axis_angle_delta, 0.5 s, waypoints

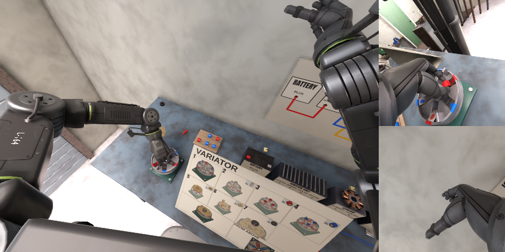R 541 -182 588, 77 61 17, 61 -79 4, 81, tips 13 -10 103, 18 89 104, 3 90 105, -11 90 102, -24 88 86. L 390 172 79, -8 7 -99, 77 63 -2, 8, tips 13 -25 104, 13 -53 105, 6 -38 52, -8 -35 47, -18 -35 43. Base. Camera 129 9 674, 62 7 -78, 12 -99 0

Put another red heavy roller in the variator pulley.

right position: 0.0 0.0 0.0; rotation: -0.55 -0.82 0.14 0.1
left position: 2.8 -2.9 6.1; rotation: -0.25 -0.67 0.70 8.5; gripper: 1.4; thumb: 0.0 0.5 0.0; index: 0.0 -0.5 0.0; middle: -0.1 0.1 0.9; ring: 0.0 0.1 0.7; little: 0.0 0.1 0.4
base: 0.0 0.0 0.0
